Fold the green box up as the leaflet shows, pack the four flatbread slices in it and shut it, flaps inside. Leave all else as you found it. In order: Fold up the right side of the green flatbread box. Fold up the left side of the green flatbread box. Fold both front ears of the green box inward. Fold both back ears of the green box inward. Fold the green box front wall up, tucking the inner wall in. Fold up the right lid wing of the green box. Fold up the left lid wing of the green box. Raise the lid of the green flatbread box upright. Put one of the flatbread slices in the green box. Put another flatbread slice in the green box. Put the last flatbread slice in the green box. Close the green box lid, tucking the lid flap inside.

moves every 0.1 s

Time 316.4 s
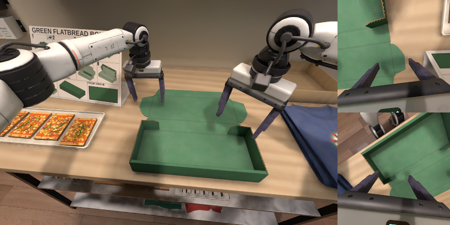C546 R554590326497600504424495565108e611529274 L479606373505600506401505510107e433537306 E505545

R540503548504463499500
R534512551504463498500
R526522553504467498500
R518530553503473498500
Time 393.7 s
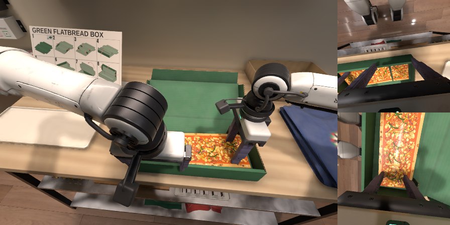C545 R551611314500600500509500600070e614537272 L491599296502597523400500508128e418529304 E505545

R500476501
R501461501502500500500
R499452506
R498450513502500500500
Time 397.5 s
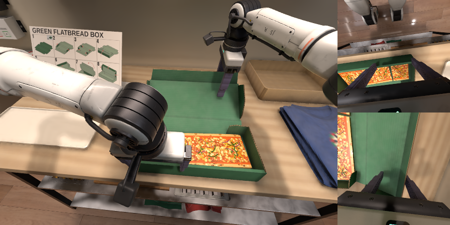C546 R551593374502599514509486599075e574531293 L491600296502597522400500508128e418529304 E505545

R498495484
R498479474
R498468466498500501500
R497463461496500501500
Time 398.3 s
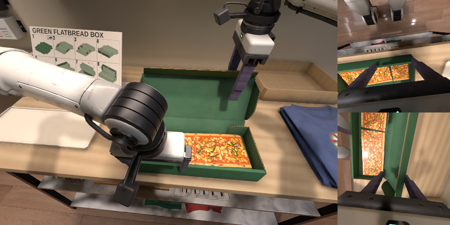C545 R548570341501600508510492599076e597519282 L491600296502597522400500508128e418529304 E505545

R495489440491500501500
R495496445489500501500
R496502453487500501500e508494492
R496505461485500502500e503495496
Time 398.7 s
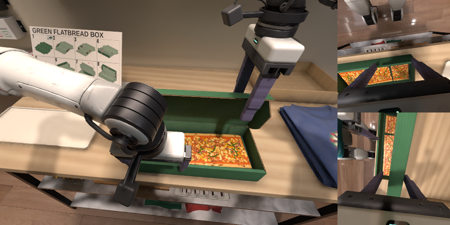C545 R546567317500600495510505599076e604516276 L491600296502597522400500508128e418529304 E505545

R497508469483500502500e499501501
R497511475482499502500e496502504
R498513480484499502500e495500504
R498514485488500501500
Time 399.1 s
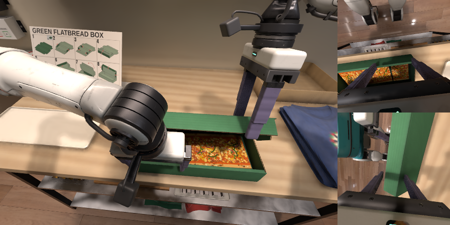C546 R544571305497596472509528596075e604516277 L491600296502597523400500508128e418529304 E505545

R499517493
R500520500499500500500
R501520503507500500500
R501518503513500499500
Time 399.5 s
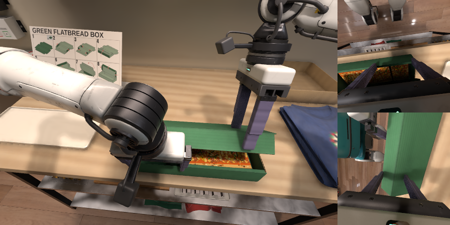C546 R544578303497596471509529595075e605519277 L491600296502597522400500508128e418529304 E505545

R500518503516500498500
R500519504517500498500
R500520505517500499500
R501521507515500499500
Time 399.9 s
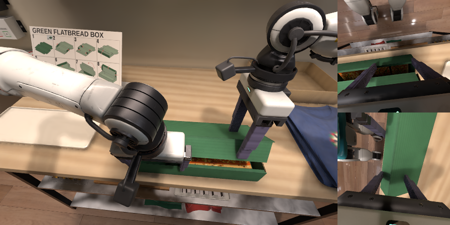C545 R544586304500600496509504600076e611520272 L491600296502597523400500508128e418529304 E505545

R501519508512500500500
R501517507509500500500
R501516506509500499500
R501515504510500499500
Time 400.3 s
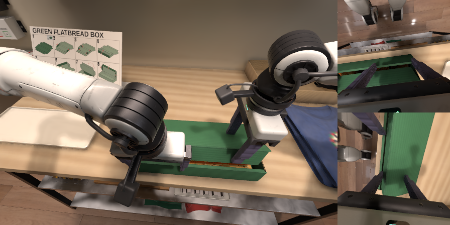C545 R544593306501599512509488599076e613522270 L491600296502597523400500508128e418529304 E505545

R500512502507500499500
R500509501
R500509500495500501500
R500509498488500502500
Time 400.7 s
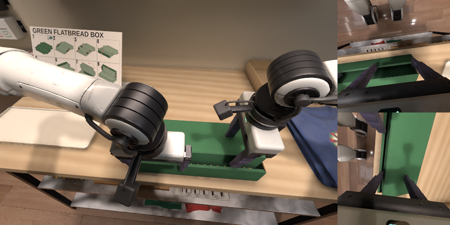C545 R544596305501599517509483598077e614524270 L491600296502597523400500508128e418529304 E505545

R500510496484500501500
R500510495482500501500
R500511494482500502500
R500509495484500502500
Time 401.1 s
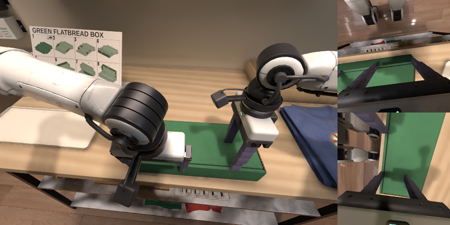C546 R544599303499600494509506599076e612526273 L491599296502597523400500508128e418529304 E505545

R500507496489500501500
hold
hold
hold
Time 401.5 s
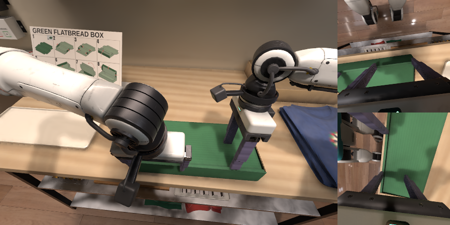C545 R544599304498599489509512599076e610527274 L491600296502597523400500508128e418529304 E505545

hold
R500508496495500500500
hold
hold
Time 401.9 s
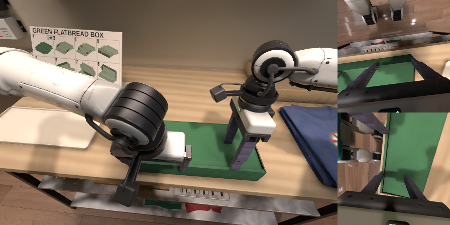C545 R544599304498599489509511599076e610527275 L491600296502597523400500508128e418529304 E505545

hold
hold
hold
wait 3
R500502496497500500500 L500500499
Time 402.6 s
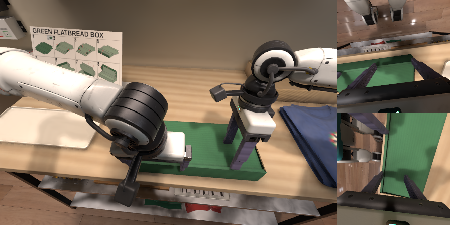C545 R544599304498599489509511599076e610527275 L491600296502597523400500508128e418529304 E505545

R501493496499500500540 L501490499
R502477497501500500540 L500474500498501500500
R505463499502500500540 L496462500
R516460500502500500540 L483462503499500500500e480479489
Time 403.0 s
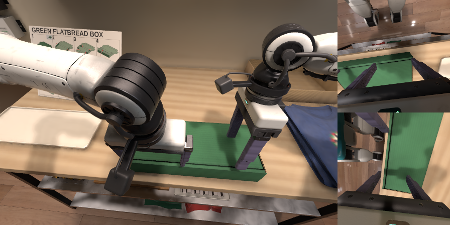C546 R545590302499600491510509599103e612523272 L490589296502598520400500509128e416524302 E505545

R528464499503500499525 L470468507e466484484
R538472497504500499500 L461474509498500500500
R544479496504500500500 L456478510498500501500
R547483496503500500500 L455481510
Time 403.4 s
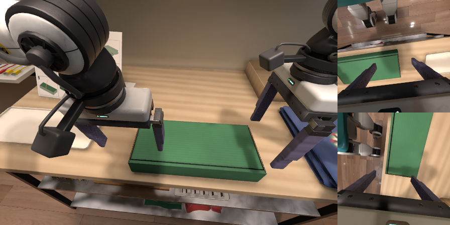C546 R561577301499600497510503600128e622521259 L475577300502598518400501509128e399520293 E505545

R545485496503500499500 L458482510499500501500
R527491497 L473489506
R509497499 L490497502
R501501501 L499501501
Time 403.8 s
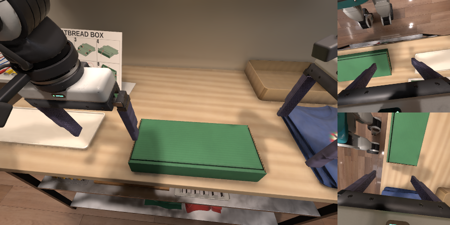C546 R573572300499600500510500600128e627522250 L463572302502598517400501509128e388522286 E505545

hold
hold
hold
hold
R499500499
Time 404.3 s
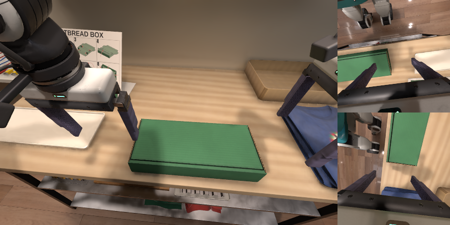C546 R573573300500600500510500600128e627522250 L463572302502598517400500509128e388521286 E505545

hold
hold
hold
hold
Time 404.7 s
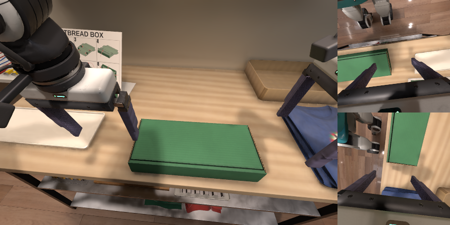C546 R573573300500600500510500600128e627522250 L463572302502598517400500509128e388521286 E505545

hold
hold
hold
hold
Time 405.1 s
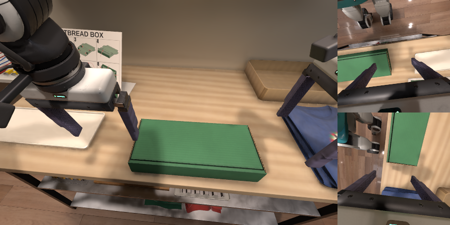C546 R573573300500600500510500600128e627522250 L463572302502598517400500509128e388522286 E505545

hold
hold
hold
hold
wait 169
done
